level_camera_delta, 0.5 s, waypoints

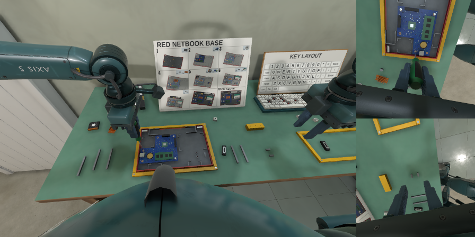R 366 322 249, 0 100 0, 9 0 -100, 34. L -131 341 259, -1 100 0, -3 0 -100, 22. Base. Head -5 48. Camera 1297, 0 74 67, 100 0 0

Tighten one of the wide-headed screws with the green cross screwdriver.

R500500500 L502499500500363499478 B500500500
